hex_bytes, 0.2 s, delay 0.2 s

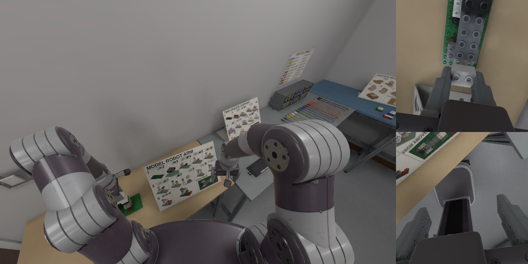R 124 604 304, 0 100 0, 100 0 1, 94. L -405 706 267, 0 100 0, -48 0 88, 31. Base. Camera 872, 0 69 72, 100 0 0

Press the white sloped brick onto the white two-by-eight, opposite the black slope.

800800800800800800000801806803800800800C2E800800800
